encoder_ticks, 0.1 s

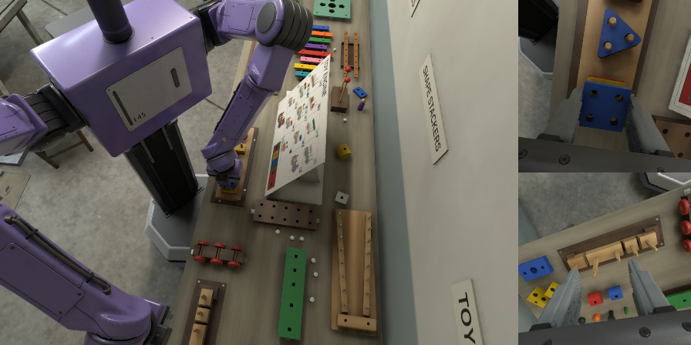R joints 144 24 8 95 -13 -62 -1, 530 -319 243, 0 0 -100, -48 88 0, 56. L joints 121 -1 40 123 -56 -47 54, 286 68 82, -12 15 -98, 80 61 0, 51. Torso joints 818. Base. Camera 690 -198 950, -35 35 -87, 70 72 1
3689,2320,2134,3131,1895,1342,2040,56,3430,2038,2501,3449,1409,1508,2658,51,818,0,0,2048

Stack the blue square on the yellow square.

3689,2320,2134,3131,1895,1342,2040,56,3419,2029,2493,3441,1397,1518,2661,41,818,0,0,2048
